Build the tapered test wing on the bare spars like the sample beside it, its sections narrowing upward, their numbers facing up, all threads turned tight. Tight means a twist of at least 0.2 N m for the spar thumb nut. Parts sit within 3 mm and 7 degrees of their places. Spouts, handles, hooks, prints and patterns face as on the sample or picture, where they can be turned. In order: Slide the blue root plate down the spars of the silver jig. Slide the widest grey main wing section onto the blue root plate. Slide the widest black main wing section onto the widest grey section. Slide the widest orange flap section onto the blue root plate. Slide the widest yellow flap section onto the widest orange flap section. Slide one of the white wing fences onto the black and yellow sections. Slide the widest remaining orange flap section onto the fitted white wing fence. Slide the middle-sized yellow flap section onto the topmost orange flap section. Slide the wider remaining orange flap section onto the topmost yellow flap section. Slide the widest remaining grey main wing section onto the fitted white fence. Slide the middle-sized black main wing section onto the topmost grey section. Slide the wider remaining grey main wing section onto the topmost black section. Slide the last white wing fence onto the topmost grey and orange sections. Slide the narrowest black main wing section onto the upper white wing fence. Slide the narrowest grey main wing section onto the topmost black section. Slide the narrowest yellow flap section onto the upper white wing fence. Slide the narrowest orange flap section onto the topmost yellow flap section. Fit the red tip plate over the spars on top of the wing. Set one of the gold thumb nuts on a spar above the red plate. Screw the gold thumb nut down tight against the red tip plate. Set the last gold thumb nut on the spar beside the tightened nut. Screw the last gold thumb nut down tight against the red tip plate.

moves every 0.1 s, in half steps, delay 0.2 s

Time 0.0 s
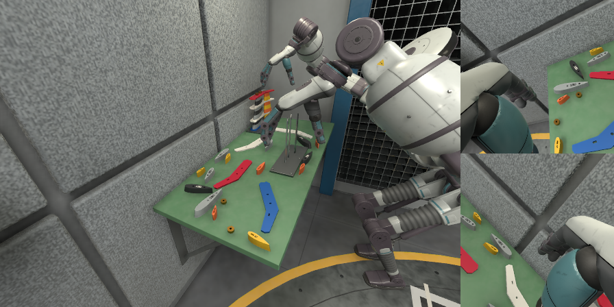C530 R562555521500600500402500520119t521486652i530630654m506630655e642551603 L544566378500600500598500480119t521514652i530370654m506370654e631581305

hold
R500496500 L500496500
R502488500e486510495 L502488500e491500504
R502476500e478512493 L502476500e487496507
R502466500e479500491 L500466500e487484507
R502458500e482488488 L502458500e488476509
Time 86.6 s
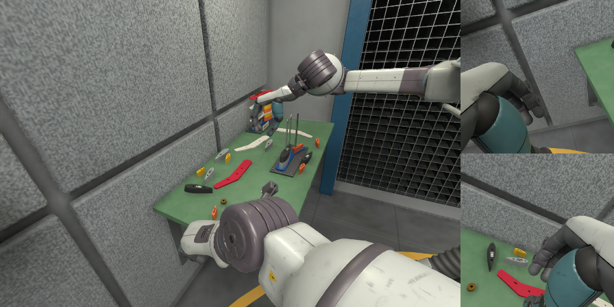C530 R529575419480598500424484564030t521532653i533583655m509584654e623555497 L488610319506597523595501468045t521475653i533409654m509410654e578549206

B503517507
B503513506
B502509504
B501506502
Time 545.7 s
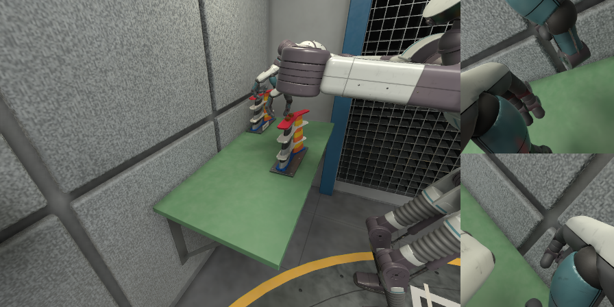C530 R547575528500600500401500512031t524522636i524594638m509554593e671550577 L562590502501600499599499485042t522473653i533410655m509411654e550523389

L533504492
L527500483
L520500472t498503500
L512500466
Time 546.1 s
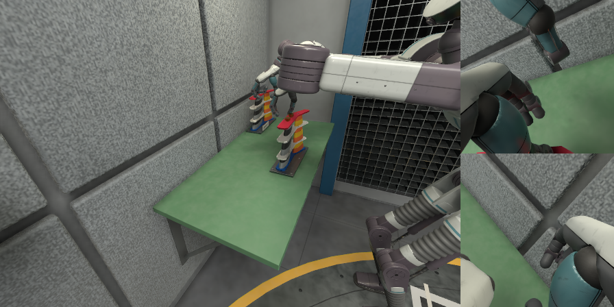C530 R547575528500600500401500512031t524522636i524594638m509554593e671549577 L568590504500600500599500485040t523471653i533410655m509411654e551523393

L504500474t493503500
L498500486t491500500
Lt491497500
Lt493496499
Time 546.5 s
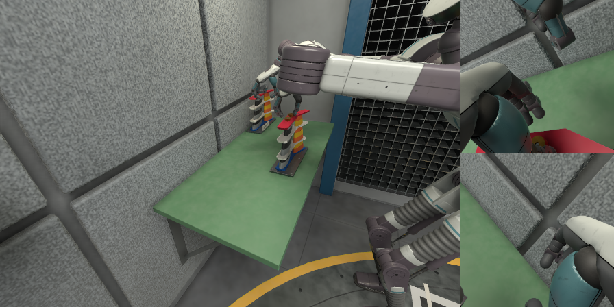C530 R548575528500600500401500512031t524522636i524594637m509554593e671549578 L572589499500600500599500485046t526477654i533410655m509411654e550523390

Lt495494499
Lt497493499
Lt498492499
Lt499491499
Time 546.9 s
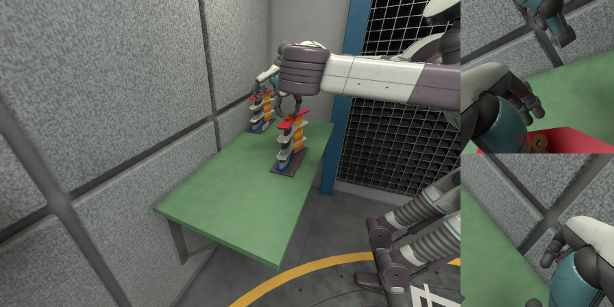C530 R547575528500600500401500512031t524522636i524594638m509554593e671549577 L572590498501600500599499485047t519478654i533410655m509411654e550523389

Lt500491499
Lt501492499i501501500
L500500498500492500500t502496499i501504500m500504500
L507500496500480500500t503492499i500503500m500502500e508494525
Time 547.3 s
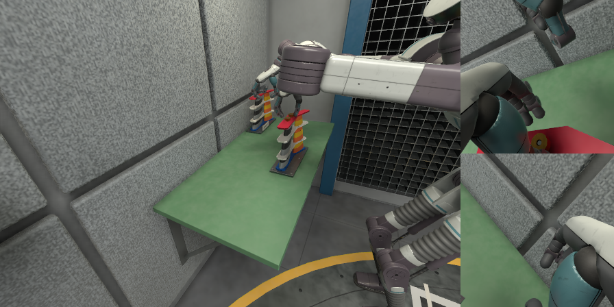C530 R547575528500600500401500512031t524522636i524594638m509554593e671549577 L572589498501600500599499485046t519477654i533410655m509411654e550523389

L514502498500472500500t503481497i499507499m500507498e512480532
L518500499498470500500t504470493i498512497m500511496e518466539
L515498500499476502500t504468490i498514496m499513495e516466529
Lt503479493i499507497m500507497e511478518
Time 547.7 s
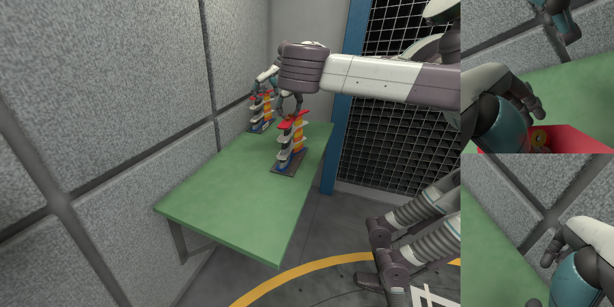C530 R547576528500600500401500512031t524522636i524594638m509554593e670550577 L573590497501600500600499497036t520471653i533414655m509414654e551522393

Lt500511503i501492502m501492504
L494496500t500515503i502491502m501490504
Lt500516504i502491503m501490505
L496498501t500507501i501498501m500497501
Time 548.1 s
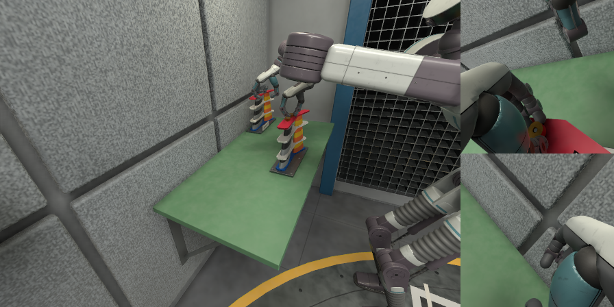C530 R548575528500600500401500512031t524522636i524594638m509554593e671550578 L576590497500600499600500507018t521459651i533421653m509421651e553517398

L496498501502500500500t500496500m500501500e503482495
L496498499t500490499i499505499m500506499e502480493
Lt500491499i499507499m500507499e501490496
L500502498t500494500i500507500m500506500
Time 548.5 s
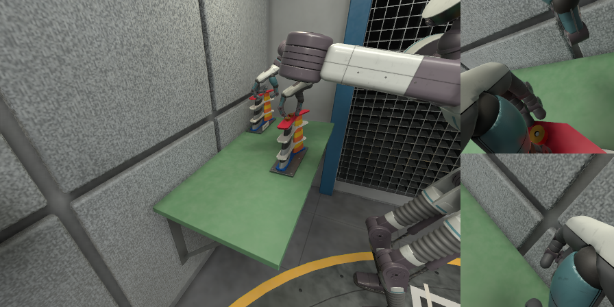C530 R547575528500600500401500512031t524522636i524594638m509554593e671549577 L575590497500600500600500508039t521472654i534413655m509413655e553515397

Lt500501500i500505500m500506500
Li500505500m500505500
Li500506500m500506500
Li500505500m500506500
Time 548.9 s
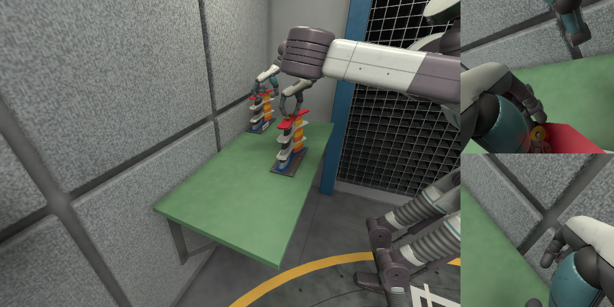C530 R547575528500600500401500512031t524522636i524594638m509554593e671549577 L575589497500600500600500508025t521466654i534421655m509421655e554514397

Li500505500m500506500
Li500506500m500506500
Lm500501499
Lt500497500i500501500m500502499
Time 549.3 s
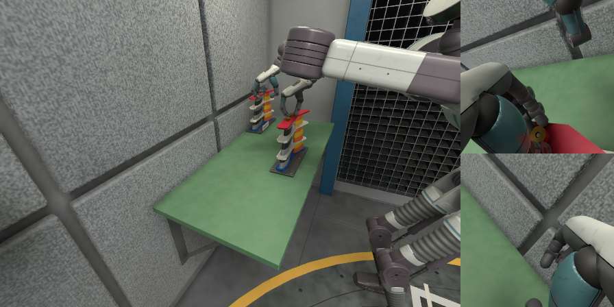C530 R547575528500600500401500512031t524522636i524594638m509554593e671549577 L574589497500600500600500508020t521467653i534427655m509427655e554514396

Lt502482496i498506497m499508496
Lt503470491i497512495m498515494
Lt503472491m498514493
L500500500500522500500t503473491i498513495m499515493
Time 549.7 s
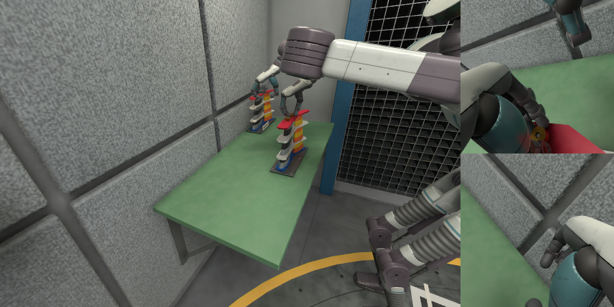C530 R547575528500600500401500512031t524522636i524594638m509554593e671549577 L574589497500600500600500508016t521465653i534429655m509429655e554514396

L500500502500554500500e485494448
L500498502502576500500
L500498502502584500500t502472491i497513495e478506413
L501500504502584500500t502468489i496515494m498517492
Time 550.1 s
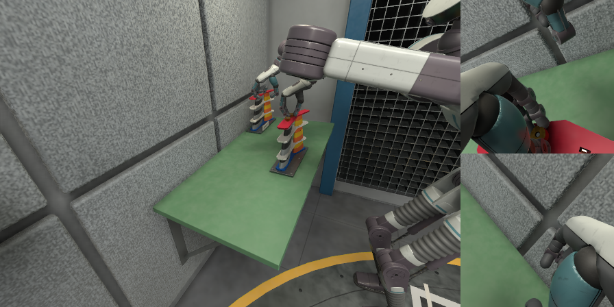C530 R547576528500600500401500512031t524522636i524594638m509554593e671550577 L575589497500600500598500481014t522464653i534430654m509430655e552513392

L503500503501584498500t502465487i496517493m498518491e483518418
L502500501501584498500t503463486m498519491
L502500500502584500500m498519490
L501498498502562500500e494516452
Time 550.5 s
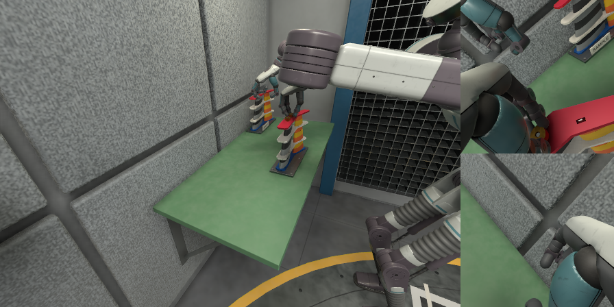C530 R547575528500600500401500512031t524522636i524594638m509554593e671550577 L575589498500600499568499427014t522464653i534430654m509430655e548516374

hold
L500498500501506498500i496518492m502517491
hold
Lt500471489i496515494m502513493
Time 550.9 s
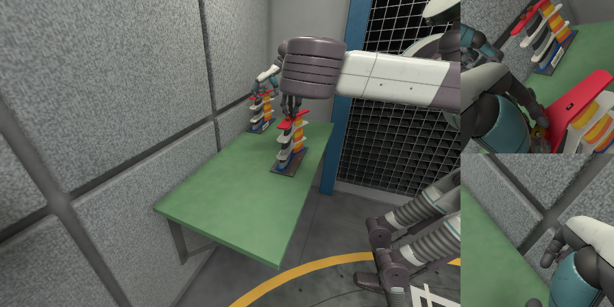C530 R547575528500600500401500512031t524522636i524594637m509554593e671550578 L576589498500600500538500408011t522463653i534430655m505432654e546519364

Lt500470489
L504500501500518500500t500465487i495517493m497517492
L502500500498548500500t500472490i496514494m499514493e499502480
L500500500500566500500e499500482
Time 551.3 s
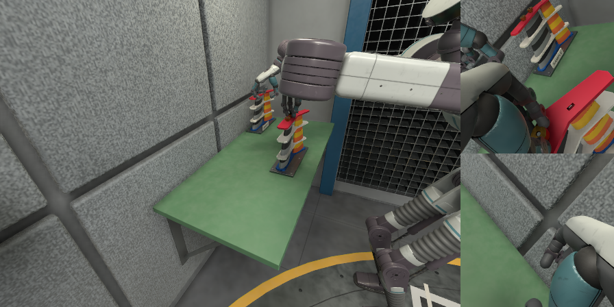C530 R547575528500600500401500512031t524522636i524594638m509554593e671550577 L575589498500600501536500407013t522463653i535430655m509430655e546519364

L500500500500568500500t500470489i496516493m500516492
L501500498500566498500t501464486i495519492m499518491e490556494
L501500498500566498500m498518491e487604507
L501500496500568498500t499469488i496517493m498516492
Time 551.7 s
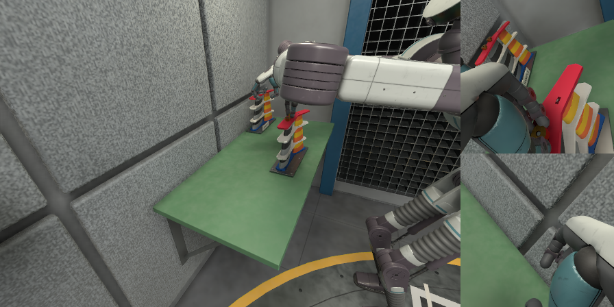C530 R547576528500600500401500512031t524522636i524594638m509554593e671550577 L575589498500600500490500400013t523463653i535430655m509430655e546521361

L500500494500572500500t498471490i497516494m498514493
L499500496498566500500t499469488i496519492m500516492
L499500496498540499500t499466486i495520491m499518490
hold
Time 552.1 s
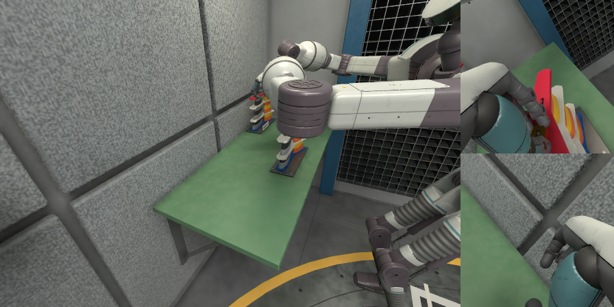C530 R547575528500600500401500512031t524522636i524594638m509554593e671550578 L575589497500600502443501418012t523462653i535429655m509430655e544540364

L499500496498502500500
hold
L498500499498498500500t499476492i496514495m501514494
L496500499498490500500t500493499i498504499m501504499
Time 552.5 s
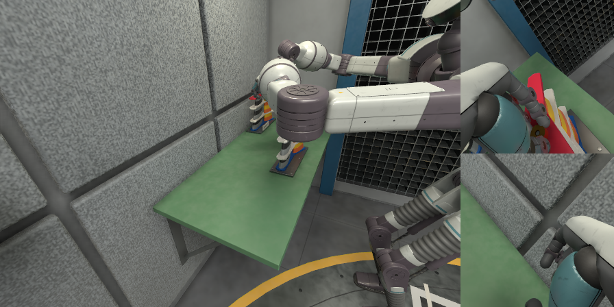C530 R547575528500600500401500512031t524522636i524594638m509554593e671550577 L576589497501600501434502425011t522461653i536430654m506431654e544544368

L492500500499484502500t500501500i500499500m500499500
L492500500499488502500
Lt500500499i500500499
L494502500500498500500t500501499i499500499m500500499
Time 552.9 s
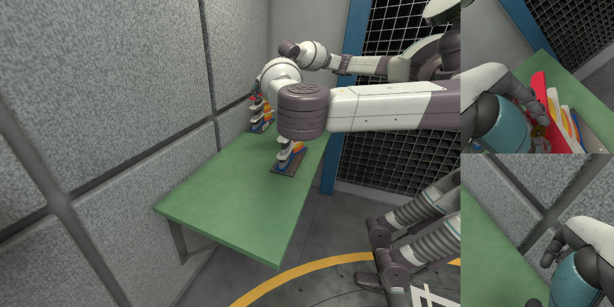C530 R547575528500600500401500512031t524522636i524594638m509554593e671550578 L575589497501600501439501421015t523463653i536428655m506429655e544543367

Lt500503500i499498499m500498499
Lt499507500i500492499m500490499
Lt499506501i500490499m501487499
Lt499503500i499490499m502491500
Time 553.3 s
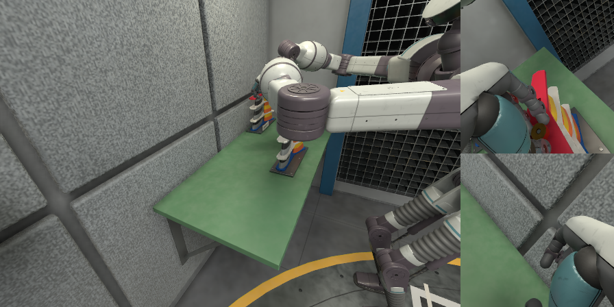C530 R547575528500600500401500512031t524522636i524594638m509554593e671550578 L575589497501600501440501420019t523465652i536424655m506427654e544543366

Lt499500500i497495500
Lt500498501i498500501m502500501
L500500500500492500500t500500501i499500501m501499500
L500500500500466500500
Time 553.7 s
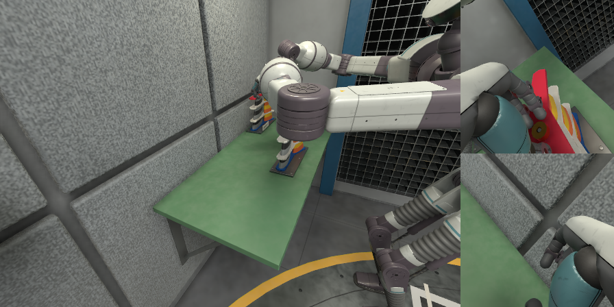C530 R547575528500600500401500512031t524522636i524594638m509554593e671550578 L574589497501600500440501420034t521469653i534414654m508416654e544542366

L500500500500442500500t500501500e500452469
L502498500500430500500
L502496500500430500500
L504500499502432500500e502482491
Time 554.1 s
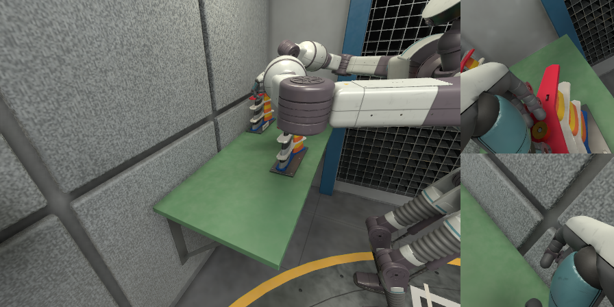C530 R547575528500600500401500512031t524522636i524594638m509554593e671550578 L574589497501600500466500406034t521469654i534414655m509415654e544537363

L500500500502430500500e499520502
L498502500500428500500
L498500500500426502500
L502498501500420502500
